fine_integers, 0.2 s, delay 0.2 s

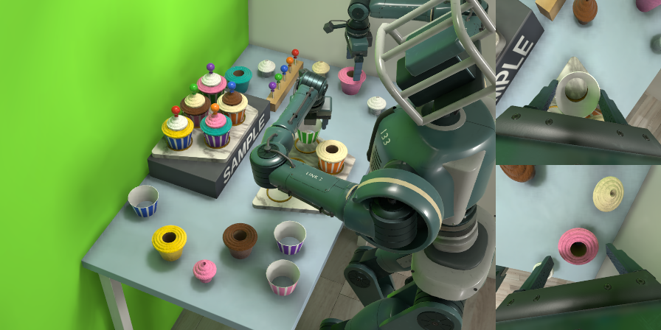R 360 -517 96, 0 0 -100, 49 -87 0, 99. L 389 -217 95, 13 -32 -94, -93 -37 0, 74. Base. Camera -69 1121 1381, 30 -63 -72, -91 -42 -2
36005,-51699,9642,30343,8002,-39,9917,38879,-21745,9486,24138,-16401,4286,7446,0,0,0

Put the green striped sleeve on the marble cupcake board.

36069,-51763,6364,30345,8007,-53,9917,38862,-21678,6419,24131,-16401,4295,7314,-21,-21,-1
